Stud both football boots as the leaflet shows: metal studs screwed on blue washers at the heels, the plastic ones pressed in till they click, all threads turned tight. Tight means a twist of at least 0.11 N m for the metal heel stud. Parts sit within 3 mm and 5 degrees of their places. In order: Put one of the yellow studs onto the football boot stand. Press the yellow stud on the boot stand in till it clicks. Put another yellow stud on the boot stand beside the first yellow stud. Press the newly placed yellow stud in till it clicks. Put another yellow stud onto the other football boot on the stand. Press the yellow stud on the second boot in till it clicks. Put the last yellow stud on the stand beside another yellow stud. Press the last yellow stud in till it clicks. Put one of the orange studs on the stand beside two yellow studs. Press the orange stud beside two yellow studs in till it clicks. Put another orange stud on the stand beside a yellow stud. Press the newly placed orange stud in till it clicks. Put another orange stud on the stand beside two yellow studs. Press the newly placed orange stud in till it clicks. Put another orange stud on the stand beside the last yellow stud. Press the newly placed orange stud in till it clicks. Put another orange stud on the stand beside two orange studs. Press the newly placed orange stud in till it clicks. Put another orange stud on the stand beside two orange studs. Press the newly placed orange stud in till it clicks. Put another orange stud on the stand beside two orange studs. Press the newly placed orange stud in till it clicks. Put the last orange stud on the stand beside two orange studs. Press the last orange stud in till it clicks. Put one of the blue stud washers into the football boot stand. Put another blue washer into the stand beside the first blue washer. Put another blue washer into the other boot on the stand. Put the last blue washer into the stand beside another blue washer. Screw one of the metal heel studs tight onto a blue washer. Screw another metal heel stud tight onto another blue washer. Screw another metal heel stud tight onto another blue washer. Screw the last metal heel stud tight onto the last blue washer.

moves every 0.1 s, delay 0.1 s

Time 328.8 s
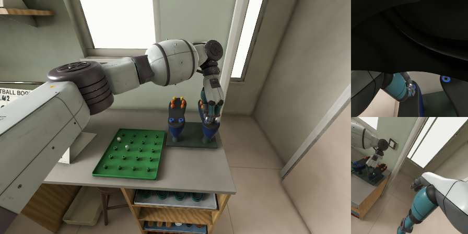C536 R612510303500600501504499600119t521486652i530630654m506630655e671537224 L534583366501600499478501598005t522460653i525426655m509444578e441536334 E503536

Lt500500499i500499500
Li500499500
L500500500t501501500i500497500
Lt501501500i500498500
hold
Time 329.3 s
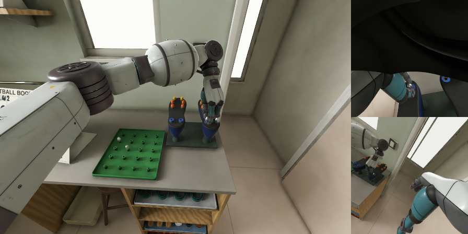C536 R612510303500600501504499600119t521486652i530630654m506630655e671537224 L534584365500600499478501598007t522461653i525425654m509444578e441536334 E503536

hold
L500500500500494500500
L500500501500481500500m500500501
L499500501500466500500m500501502e463500497
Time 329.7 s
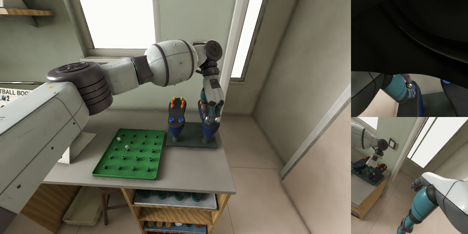C536 R612510303500600501504499600119t521486652i530630654m506630655e671537224 L534584365500600499475501597009t523462653i525423654m509444578e440536334 E503536

L498500501500453499500
L498500501500447499500t499501500i499499500m500501504e438494489
L498500501500446498500
L499498501500448498500e447482485
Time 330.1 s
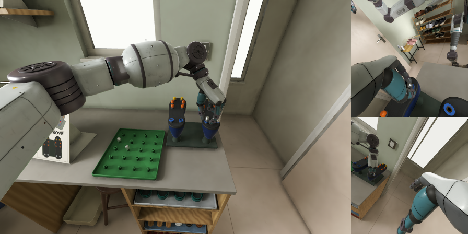C536 R612510303500600501504499600119t521486652i530630654m506630655e671537224 L534584366499600499419500558009t522463653i524423654m509445582e422535331 E503536

L499499501501454497500i500499500m500500503
L500498501501459497500e467472486
L500501501501462498500i499496501m500500503
L500502502501465499500i498495501m500500503e486462488
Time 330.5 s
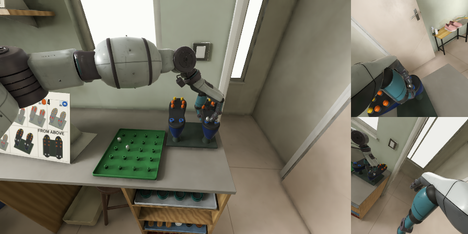C536 R612510303500600501504499600119t521486652i530630654m506630655e671537224 L534583366501600500400501505008t522463653i525425654m509446585e405526326 E503536

L500502502501468499500i498494501
L501501500500469499500m500500503e501461491
L500499499500469500500i500499500m500500503e504471494
L499499499501469500500i500501500e504491499
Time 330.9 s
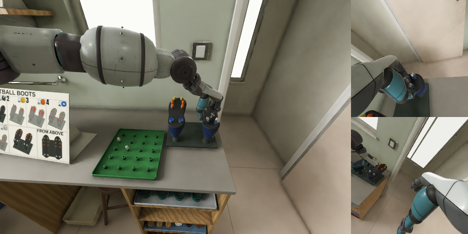C536 R612510303500600501504499600119t521486652i530630654m506630655e671537224 L533584366502600500412502453011t522464653i523419655m509446589e401511321 E503536

L499500500501468500500e506503503
L499500501501467500500m500500502
L500500500501463501500i500501500
L500499499501458501500m500500502e534485507
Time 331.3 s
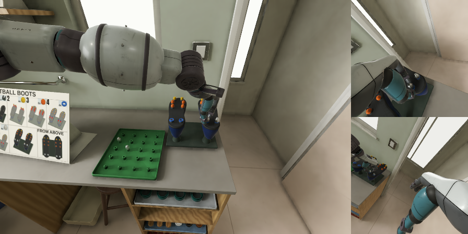C536 R612510303500600501504499600119t521486652i530630654m506630655e671537224 L533584366502600501442502418011t522463653i523420655m509446591e404508322 E503536

L501499498501453501500e544482508
L501499499500447502500e554482509
L500500499500444502500
L501499499500443502500e565494509
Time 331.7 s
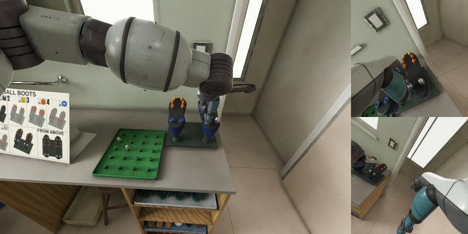C536 R612510303500600501504499600119t521486652i530630654m506630655e671537225 L533584366502600501509501400010t522464653i523421655m509446592e419503325 E503536

L501501498500442503500
L501500497499442503500e562499504
L501500497499447503500e558491498
L501498498499455503500e549486494
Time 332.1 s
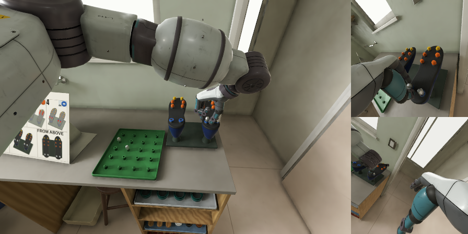C536 R612510303500600501505499600119t521486652i530630654m506630655e671537224 L533584366501600501579500438010t522464653i523421655m509446592e442502328 E503536

L501499498499468502500e535486493
L501499499499484502500
hold
Lt500501501
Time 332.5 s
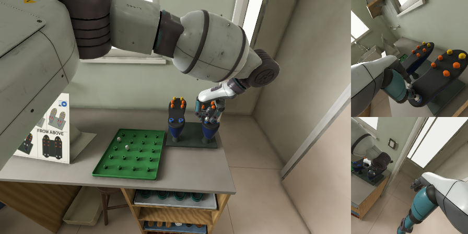C536 R612510303500600501504499600119t521486652i530630654m506630655e671537224 L533584365499600501596501472010t521463653i523421655m509446592e456497326 E503536

hold
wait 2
L500500500500502500500t500498500i500502500
L500500500500503500500t500495500i501505500
Lt500494500i501505500
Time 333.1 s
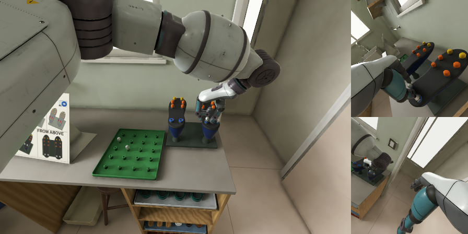C536 R612510303500600501504499600119t521486652i530630654m506630655e671537224 L533584365498600500596502471009t521463653i523421655m509446592e457497326 E503536

Lt500494500i501506500
Lt500500499i501505500
L500500500500502500500t500492497i501507497m500500499
L499501500500514500500t501484495i502515495m500500496
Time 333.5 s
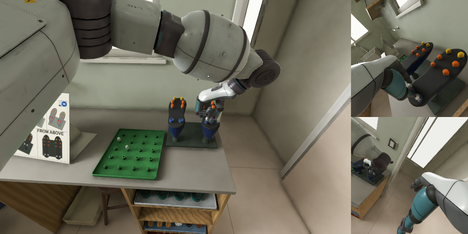C536 R612510303500600501504499600119t521486652i530630654m506630655e671537224 L533584365498600501595502469004t522460654i524425656m509446592e456497326 E503536

L499500500500528500500t502477493i503520492
L499499501500542500500m500500496e468486496
L499500502500551499500t503478493m500500496
L499500502500556499500m500500496e446490494
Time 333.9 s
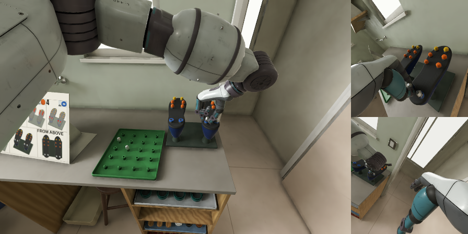C536 R612510303500600501504499600119t521486652i530630654m506630655e671537224 L533584365498600501578502438002t520458653i524427655m509446588e449494325 E503536

L499500502500557499500m500500496
L499500502501557499500e436504493
L499500503500557498500m500500496e436512493
L500500503500554498500
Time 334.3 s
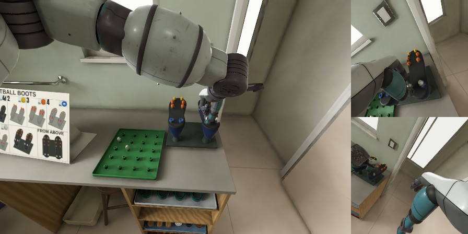C536 R612510303500600501504499600119t521486652i530630654m506630655e671537224 L533584366498600501519502402002t520458653i524427655m509446584e427493323 E503536

L500500503500550498500m500500497e452513492
L500500503500544498500t504478493m500499498e467507492
L500500502499537499500
L501500502499532499500e482514499
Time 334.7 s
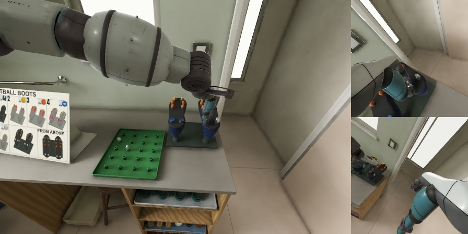C536 R612510303500600501504499600119t521486652i530630654m506630655e671537224 L533584366500600502447501415002t521459653i524427654m509445580e410497320 E503536

L501500502499530498500
L501500502499529498500e488521503
L501501502499529499500e492524505
L501501502499529499500
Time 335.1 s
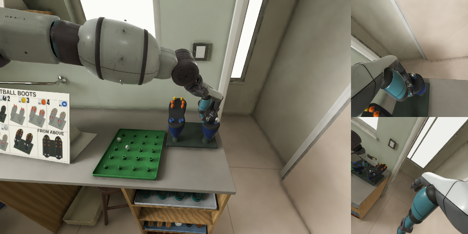C536 R612510303500600501504499600119t521486652i530630654m506630655e671537224 L533584366501600501412501452002t521458653i524427655m509444579e404503320 E503536

L501501501499529499500
L501501501499532499500e506541512
L502501501499536500500
L502501500499539500500
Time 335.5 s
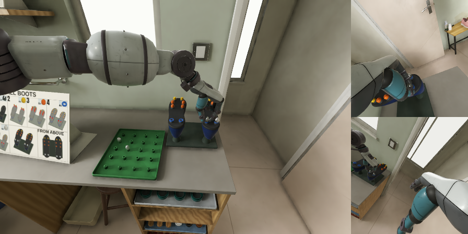C536 R612510303500600501504499600119t521486652i530630654m506630655e671537224 L534584366502600501401502487002t521458653i524427655m509444579e403518324 E503536

L502501500499544500500e533534515
L502501500499549500500
L502501499499553501500e556517515
L502501499499555501500e563507513
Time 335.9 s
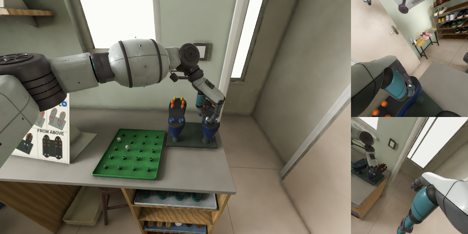C536 R612510303500600501504499600119t521486652i530630654m506630655e671537224 L534584366502600500410502544002t521458653i524427655m509444579e415532330 E503536

Re500499497 L502501498499551502500
L502501498499542502500
L501501498500527502500
L501501499
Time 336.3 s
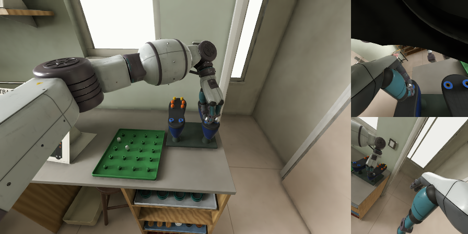C536 R612510303500600501505499600119t521486652i530630654m506630655e671537224 L534584366502600499469502595002t521458653i524427655m509444579e437534334 E503536

L501500499500503501500
hold
hold
Lt504480494i503517494
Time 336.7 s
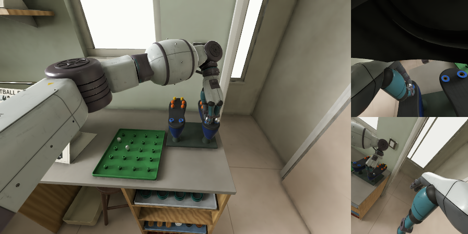C536 R612510303500600501504499600119t521486652i530630654m506630655e671537224 L534584366501600499479502598002t521458653i524427655m509444579e441534334 E503536

Lt501491498i501508498
L501501499t499500500i500499500
Lt500501500
Li500499500
Li500499500
Lt500501500i500498500
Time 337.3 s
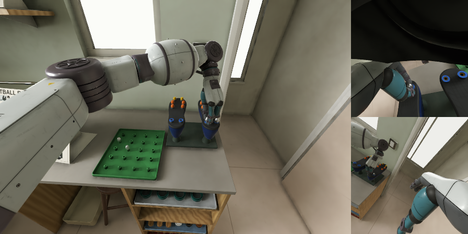C536 R612510303500600501504499600119t521486652i530630654m506630655e671537224 L534584366501600499479502598006t521461654i524426655m509444579e441534334 E503536

Lt500503499i499496499
Lt500504499i499497500
hold
Lt500501500m500501506
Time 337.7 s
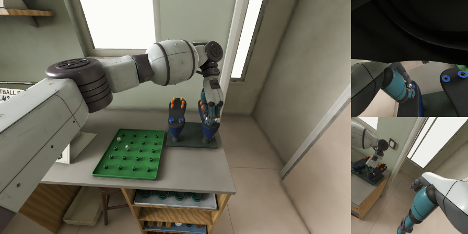C536 R612510303500600501504499600119t521486652i530630654m506630655e671537224 L534584366501600498479502598010t521464653i524422654m509444579e441534334 E503536

Lt500499500i500499500m500501505
Lm500503506
L500500500500490500500m500500507
L500500501500476500500e474499498
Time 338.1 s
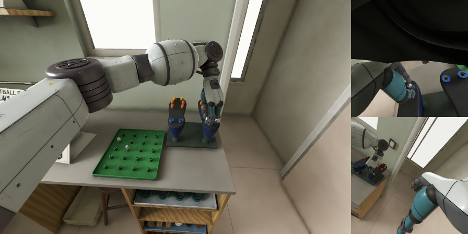C536 R612510303500600501504499600119t521486652i530630654m506630655e671537224 L534584365501600498479502598010t521464653i523421655m509446585e441534334 E503536

L499500502500461500500m499498504
L498499501500450499500m499500503e443494492
L498499501500445499500
L498498501500445498500m500500502e440484485
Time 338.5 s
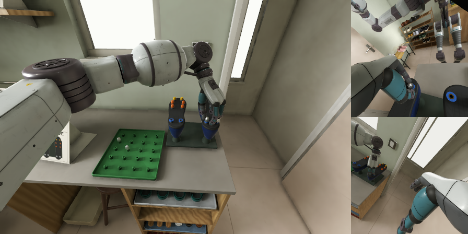C536 R612510303500600501504499600119t521486652i530630654m506630655e671537223 L534585366500600499435500576011t521464653i523421655m508446591e426533332 E503536

Re500501502 L499499501501449498500
L499499501501455498500
L500498502501460497500i498496501
L501502502500464498500e483462486
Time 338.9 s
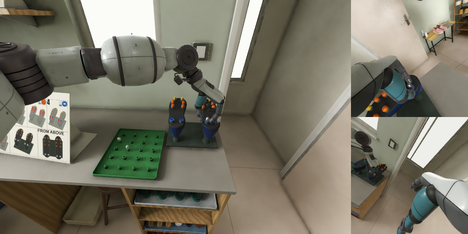C536 R612510303500600501504499600119t521486652i530630654m506630655e671537224 L534584366500600500401500514009t521464653i525425654m508446593e407523326 E503536

L501503503501467499500i498494501
L501502502501470499500i498493501
L500500500501471499500
L499499499501471500500i500499500
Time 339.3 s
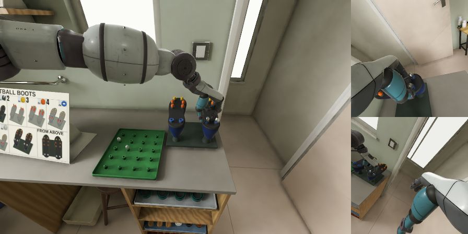C536 R612510303500600501504499600119t521486652i530630654m506630655e671537224 L534584367501600500404501471011t521464653i523421655m508446593e403507321 E503536

L499499499501471500500i500502499e509480496
L500500499500471500500e505503503
L499501501500471500500i500501500e502516507
L499501502501468501500e506524511
